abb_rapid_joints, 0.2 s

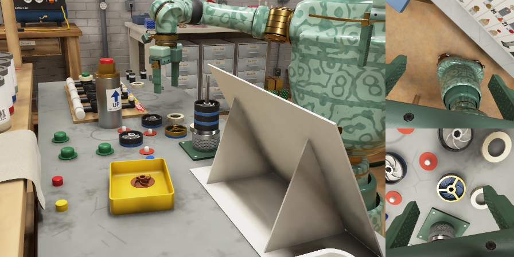R joints 122 71 -105 104 -120 111 -106, 482 -399 149, 0 0 -100, -98 -21 0, 86. L joints 133 39 -97 88 159 -129 96, 526 220 306, 0 0 -100, 0 -100 0, 110. Torso joints 234. Base. Camera 1263 372 430, -71 -61 -36, -65 76 1
T_ROB_R: MoveAbsJ [122.0,70.9,-105.4,103.9,-119.6,111.2,-106.1], vmax, fine, tool0;
T_ROB_R: g_MoveTo 85.7;
T_ROB_L: MoveAbsJ [132.7,39.0,-97.0,87.7,159.4,-129.1,96.3], vmax, fine, tool0;
T_ROB_L: g_MoveTo 110.0;
Set_torso [233.8];
Set_base [0.0,0.0,0.0];

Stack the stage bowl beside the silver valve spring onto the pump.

T_ROB_R: MoveAbsJ [118.5,75.3,-106.9,101.5,-120.2,106.0,-112.7], vmax, fine, tool0;
